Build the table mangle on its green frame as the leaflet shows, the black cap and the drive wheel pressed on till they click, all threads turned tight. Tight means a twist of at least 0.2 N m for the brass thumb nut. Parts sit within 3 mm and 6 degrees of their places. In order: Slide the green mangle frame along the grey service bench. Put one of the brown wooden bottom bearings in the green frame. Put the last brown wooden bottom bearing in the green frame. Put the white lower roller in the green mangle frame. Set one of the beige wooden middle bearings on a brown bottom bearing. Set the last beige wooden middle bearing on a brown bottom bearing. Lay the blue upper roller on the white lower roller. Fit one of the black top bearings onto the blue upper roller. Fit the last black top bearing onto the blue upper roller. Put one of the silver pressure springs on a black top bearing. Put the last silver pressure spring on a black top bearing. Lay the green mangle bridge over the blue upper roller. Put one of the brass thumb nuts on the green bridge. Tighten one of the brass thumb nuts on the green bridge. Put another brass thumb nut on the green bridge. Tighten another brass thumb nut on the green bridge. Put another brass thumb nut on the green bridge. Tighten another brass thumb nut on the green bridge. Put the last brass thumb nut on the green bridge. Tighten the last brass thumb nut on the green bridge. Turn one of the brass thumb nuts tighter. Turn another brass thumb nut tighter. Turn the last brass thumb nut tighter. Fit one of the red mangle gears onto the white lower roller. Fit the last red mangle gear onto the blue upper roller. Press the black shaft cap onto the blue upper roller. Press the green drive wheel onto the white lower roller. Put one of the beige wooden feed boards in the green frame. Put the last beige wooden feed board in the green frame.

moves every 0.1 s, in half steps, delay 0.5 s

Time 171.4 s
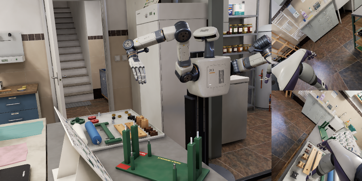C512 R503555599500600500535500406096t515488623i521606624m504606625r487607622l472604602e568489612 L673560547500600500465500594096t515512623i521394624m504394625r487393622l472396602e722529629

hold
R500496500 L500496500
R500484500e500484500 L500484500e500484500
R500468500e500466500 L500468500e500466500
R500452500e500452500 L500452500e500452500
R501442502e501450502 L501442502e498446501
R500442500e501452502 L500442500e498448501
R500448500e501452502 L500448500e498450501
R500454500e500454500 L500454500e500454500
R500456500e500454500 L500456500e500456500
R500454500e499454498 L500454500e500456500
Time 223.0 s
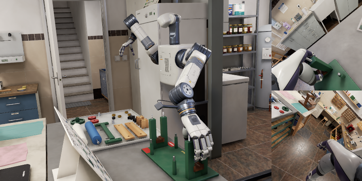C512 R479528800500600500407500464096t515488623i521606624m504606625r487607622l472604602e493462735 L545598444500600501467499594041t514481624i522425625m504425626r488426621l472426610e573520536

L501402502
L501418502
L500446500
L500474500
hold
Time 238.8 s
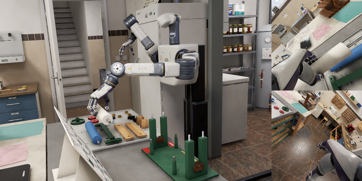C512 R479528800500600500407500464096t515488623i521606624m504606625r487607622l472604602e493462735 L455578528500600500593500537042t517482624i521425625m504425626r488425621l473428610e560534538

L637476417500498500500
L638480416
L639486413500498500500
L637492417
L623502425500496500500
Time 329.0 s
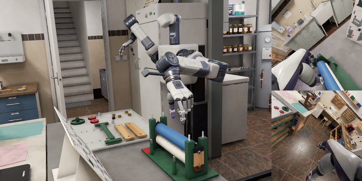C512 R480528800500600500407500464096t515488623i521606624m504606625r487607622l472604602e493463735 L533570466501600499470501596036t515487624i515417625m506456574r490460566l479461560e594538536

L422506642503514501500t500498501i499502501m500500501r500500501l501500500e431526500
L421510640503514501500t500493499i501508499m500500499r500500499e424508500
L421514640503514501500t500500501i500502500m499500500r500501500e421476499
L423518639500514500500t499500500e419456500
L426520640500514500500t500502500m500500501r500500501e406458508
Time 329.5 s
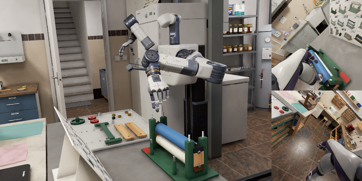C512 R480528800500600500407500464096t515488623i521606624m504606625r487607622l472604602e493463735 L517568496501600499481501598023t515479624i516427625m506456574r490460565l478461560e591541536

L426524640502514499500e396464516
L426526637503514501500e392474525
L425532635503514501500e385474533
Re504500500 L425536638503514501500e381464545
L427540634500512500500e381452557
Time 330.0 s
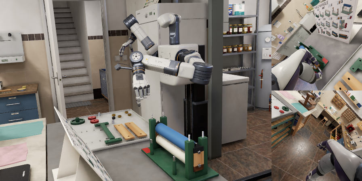C512 R479528800500600500407500464096t515488623i521606624m504606625r487607622l472604602e493463735 L497571533500600500493500600016t515475625i515432625m506457574r490460566l479461559e574539536

L427536634500512500500e381438570
L431544632500514500500e385438585
L430546630501514502500e391452595
L437552615501512502500e405492592
L446560595503510501500e425524578
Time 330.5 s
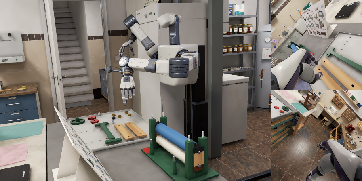C512 R480528800500600500407500464096t515488623i521606624m504606625r487607622l472604602e493463735 L480579566500600500504500600017t515476624i515431625m506457574r490460566l479461559e547532542

L468564560e454534549
L486564529e477536525
L499546505
hold
hold
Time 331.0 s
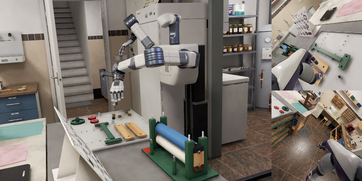C512 R479528800500600500407500464096t515488623i521606624m504606625r487607622l472604602e493462735 L463589597500600499515501599017t515476624i515431625m506457574r490460566l479461559e520521563

hold
L496522500
L492544498498500501500
L492556498
L495552499
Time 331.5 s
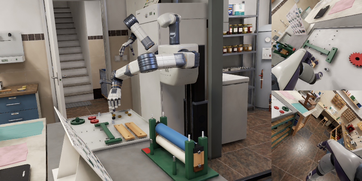C512 R479528800500600500407500464096t515488623i521606624m504606625r487607622l472604602e493462735 L459601605500600500517500599017t515476624i515431625m506457574r490460566l479461559e514528570

L497544499
L500540500
L500524500
hold
hold
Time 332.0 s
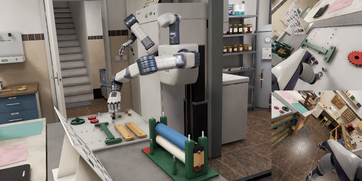C512 R479528800500600500407500464096t515488623i521606624m504606625r487607622l472604602e493462735 L458608605500600500517500599017t515476624i515431625m506457574r490460566l479461559e513532571

L500500500
hold
Lt500496500i500505500
hold
Lt500496500i500506500
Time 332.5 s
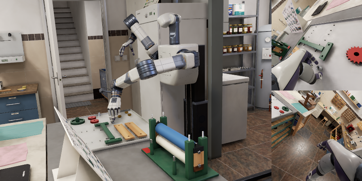C512 R479528800500600500407500464096t515488623i521606624m504606625r487607622l472604602e493462735 L457615605500600500517500599017t515476624i515431625m506457574r490460566l479461559e512537572

Lt500497500i501506500
Lt500497500i501506500
Lt500497500i501506500
Lt500497500i501506500
Lt500501500i500501499
Lt500496499i500505498m500500499r500500499
Lt501491498i501508497m500500497r500500497l500500498
Lt501488497i502510497
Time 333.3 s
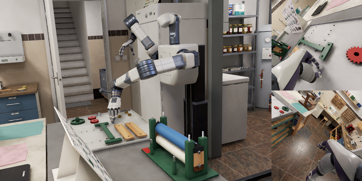C512 R479528800500600500407500464096t515488623i521606624m504606625r487607622l472604602e493462735 L457615605500600500517500599008t515471624i516439626m506457574r490460566l479461559e512537572

Lm500500497r500500497l501500497
Lt501489497i502511496m500500497r500500497
Lm500500497l501500498
Lm500500497r500500497l500500498
Lm500500497l500500498
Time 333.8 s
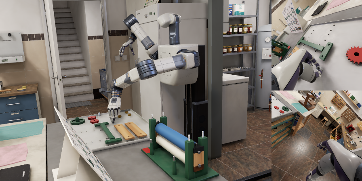C512 R479528800500600500407500464096t515488623i521606624m504606625r487607622l472604602e493462735 L457615605500600500517500599005t515470624i516443625m506457573r490460565l479461559e512537572

hold
Lt502489497m500500497r500499497l500499498
hold
L500494500e498490501
L504462495m500499498r499499499l500499498e501468495
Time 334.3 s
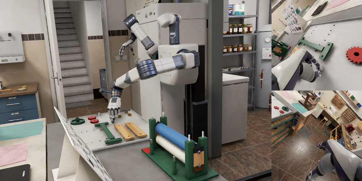C512 R479528800500600500407500464096t515488623i521606624m504606625r487607622l472604602e493462735 L457615605500600500517500599004t515469624i517443625m507456568r490460560l479461555e512537572

L512424484500496500500
L533406449500490500500
L556412413500484500500r500499499
L573422386499482498500e586450413
L580426378501480497500e599452415
L582430377502478499500e609460421
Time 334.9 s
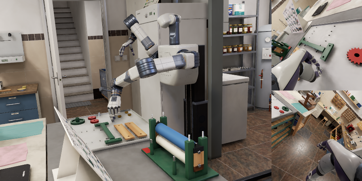C512 R479528800500600500407500464096t515488623i521606624m504606625r487607622l472604602e493462735 L458611604499600500517500599004t515469624i517443625m507456564r490459557l478459552e512535572

L582436377500478500500e616470429
L582440374500478500500
L584446373499478498500
L586452372499476498500
L587456370499476498500e623500466
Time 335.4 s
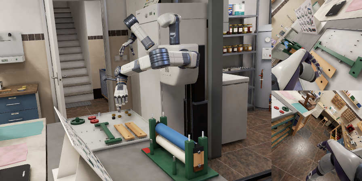C512 R479528800500600500407500464096t515488623i521606624m504606625r487607622l472604602e493462735 L472591582500600500504500600004t515469624i517443625m507455563r490458556l478459551e529522555

L586462368500476500500e618506476
L586468368500476500500t503488497i501510497r500499499l500499500e611510485
L587474370499476498500
L585480371497478499500
L577494382497480499500
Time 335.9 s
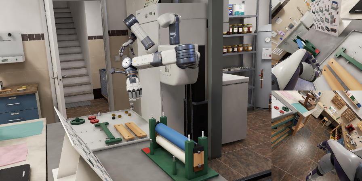C512 R479528800500600500407500464096t515488623i521606624m504606625r487607622l472604602e493462735 L492577551500600500485500599004t515469624i517443625m507455563r490458556l478459551e558518539

L565508400498482501500
L539530439500488500500
L516546472
L502538496t501490497i502512496
L500518500
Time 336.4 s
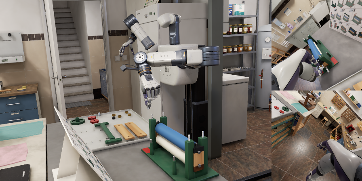C512 R480528800500600500407500464096t515488623i521606624m504606625r487607622l472604602e493462735 L513571520500600500466500594004t517468624i516442626m507455563r490457556l478458551e585521535

hold
hold
hold
L500502500498500501500
L502506499
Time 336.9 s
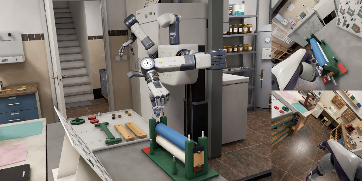C512 R479528800500600500407500464096t515488623i521606624m504606625r487607622l472604602e493462735 L520578509500600500460500592004t517468624i517442626m507455563r490457556l478458551e593526536

L503510498497500499500
L503510498
L502512499498500501500
L500512500
L500514500
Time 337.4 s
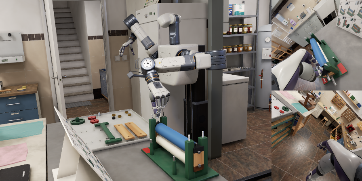C512 R479528800500600500407500464096t515488623i521606624m504606625r487607622l472604602e493462735 L520578509499600499460500592004t516468624i517443626m507455563r490457556l478458551e593526536

L500514500
L500514500
L500512500
L500512500
L500512500
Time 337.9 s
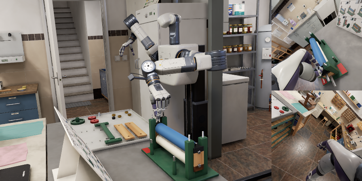C512 R479528800500600500407500464096t515488623i521606624m504606625r487607622l472604602e493462735 L520580508499600498460501592004t516468624i517443626m507455563r490457556l478458551e594526536

L500510500
L500506500
hold
hold
Lt500492498i500509497
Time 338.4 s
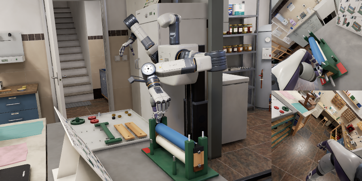C512 R479528800500600500407500464096t515488623i521606624m504606625r487607622l472604602e493462735 L520584508499600498460501592004t516468624i517443626m507455563r490457556l478458551e593527536

Lt500497499i500503499
Lt500501500i500499500
Lt501503500i501497500
Lt500505500i500495500
Lt499508500i499489499m500500502r500502504l500502503
Lt499505500i499492500m500501507r500501503l501503505
Lt499501500i499495500m500500506r500502507l501503505
L500492500m500500506r500501504l501501505
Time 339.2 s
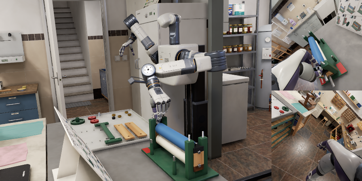C512 R479528800500600500407500464096t515488623i521606624m504606625r487607622l472604602e493462735 L520585508499600498460501592005t516469624i516442626m507455563r490457556l478458551e593527536

L500460500m500500502e501486502
L496426505500502500500t500501500i500499500m500500502r500500502l500500503
L478412531500510500500m500500502r500500502
L460424562500520500500r500500502
L437452599499532498500i499500500m500500502r500500502
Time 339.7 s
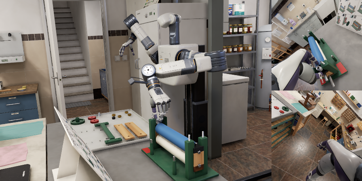C512 R479528800500600500407500464096t515488623i521606624m504606625r487607622l472604602e493462735 L520585508499600498460501592017t516476624i516432626m507456569r490459560l478461555e593527536

L423476618501540497500r500500502e442470499
L413494630501544497500m500500502e425466502
L412498631502544499500e418464506
L412502631502544499500
L414506632503544501500
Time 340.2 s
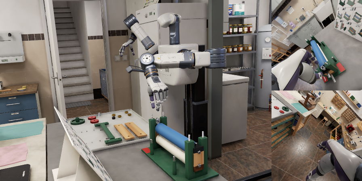C512 R480528800500600500407500464096t515488623i521606624m504606625r487607622l472604602e493462735 L517570514499600498465501594017t515476624i516431626m507456572r490460564l478461559e592523536

L414510632503544501500
L413512630502544499500e393478531
L412516631500544500500e390482538
L412518631500546500500e391484547
L413522630503544501500e397496550
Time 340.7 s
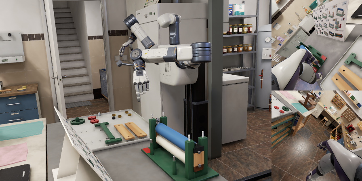C512 R479528800500600500407500464096t515488623i521606624m504606625r487607622l472604602e493462735 L499567541500600498496502600018t515476624i515430626m507456574r490460566l478461559e573516537

L415524629503544501500e399500558
L415530629501544502500e401508564
L415532629500544500500e403512572
L414534628500544500500e411516574
L414536628501544502500e415522581
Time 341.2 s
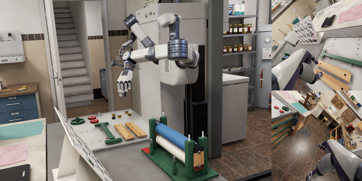C512 R479528800500600500407500464096t515488623i521606624m504606625r487607622l472604602e493462735 L476571576500600499536501593018t515476624i515430626m507456574r490460566l478461559e547512545

L416542627501542502500e422528584
L416544627501542502500e428532587
L416546622501542502500e436534590
L418550619501542502500
L430556603500536500500
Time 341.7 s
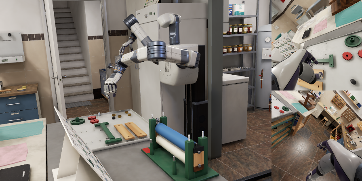C512 R479528800500600500407500464096t515488623i521606624m504606625r487607622l472604602e493462735 L456578607501600499567500574018t515476624i515430626m507456574r490460566l478461559e523513561

L445560580501528502500
L468562544501516502500
L484560516e491534521
L496540498
hold
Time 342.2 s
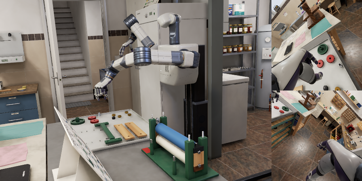C512 R479528800500600500407500464096t515488623i521606624m504606625r487607622l472604602e493462735 L437588637501600500588500547018t515476624i515430626m507456574r490460566l478461559e507521583

hold
L499500498
hold
hold
L501522497
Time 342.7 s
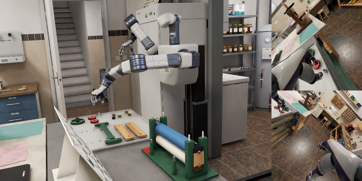C512 R479528800500600500407500464096t515488623i521606624m504606625r487607622l472604602e493462735 L429602649501600500594499534018t515476624i515430626m507456574r490460566l478461559e502530593

L501540497
L501552497
L501546497
L502542499
L500536500
L500524500e500508504
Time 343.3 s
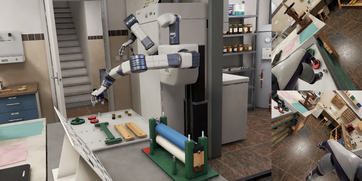C512 R479528800500600500407500464096t515488623i521606624m504606625r487607622l472604602e493462735 L429603648500600500594500535018t515476624i515430626m507456574r490460566l478461559e502531593

L500512500
hold
hold
hold
Lt500495500i501507500
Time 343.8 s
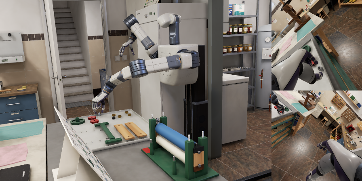C512 R479528800500600500407500464096t515488623i521606624m504606625r487607622l472604602e493462735 L429614648500600500594500535018t515476624i515430626m507456574r490460566l478461559e502538594

hold
Li501507499
Lt500496500i500507500
Lt500496500
Li500505500
Lt499500500i501504500
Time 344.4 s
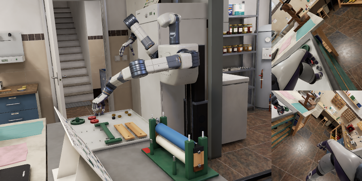C512 R479528800500600500407500464096t515488623i521606624m504606625r487607622l472604602e493462735 L429616648500600500594500535017t515476624i515431626m507456574r490460566l478461559e502538595

Lt500496499i501506498m500500499r500500499
Lt501491497i502510496m500500497r500500497l501499498
Lt501488496i502511495
Lm500500497r500500497l501499497
Lt501488497i501511497m500500497r500500497
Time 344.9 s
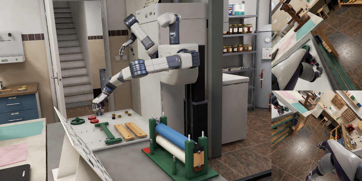C512 R479528800500600500407500464096t515488623i521606624m504606625r487607622l472604602e493462735 L429615648500600500594500535006t515469624i516441626m507456575r490460566l478461559e502538595

Lt501489497m500500497l500500498
Lm500500497r500500497l500500498
hold
Li502512495m500500497r500500497l500499498
hold
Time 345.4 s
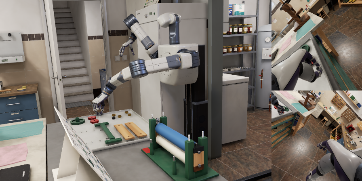C512 R479528800500600500407500464096t515488623i521606624m504606625r487607622l472604602e493462735 L429615648500600500594500535004t515468624i516443625m507456572r490460563l479460557e502538595

L502494499m500500497r500499497l500499498
L503462494500498500500
L511426482501496502500i502511496m500500497l500499498
Re500502500 L532416447500488500500m500499498r499499499e521442440
L554426409500480500500e538438414
